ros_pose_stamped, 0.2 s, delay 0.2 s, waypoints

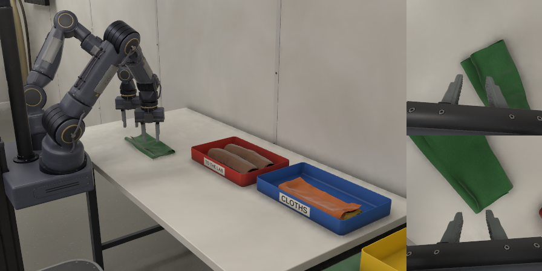R 426 -98 877, 0 0 -100, 84 -54 0, 40. L 440 116 878, 0 0 -100, 84 -55 0, 40. Base. Camera -367 -1709 1504, 51 79 -33, 84 -55 -2
right_pose: {position: {x: 0.4264, y: -0.0981, z: 0.8773}, orientation: {x: 0.879, y: 0.477, z: 0.000, w: 0.001}}
right_gripper: {position: 0.0397}
left_pose: {position: {x: 0.4396, y: 0.1164, z: 0.8776}, orientation: {x: -0.880, y: -0.476, z: 0.000, w: 0.000}}
left_gripper: {position: 0.0395}
base: {forward: 0.0000, left: 0.0000, turn_left: 0.000}

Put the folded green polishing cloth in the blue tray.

right_pose: {position: {x: 0.4330, y: -0.1002, z: 0.8768}, orientation: {x: 0.915, y: 0.403, z: -0.001, w: 0.001}}
right_gripper: {position: 0.0403}
left_pose: {position: {x: 0.4451, y: 0.1184, z: 0.8770}, orientation: {x: -0.916, y: -0.401, z: 0.000, w: 0.000}}
base: {forward: 0.0000, left: 0.0005, turn_left: 0.000}
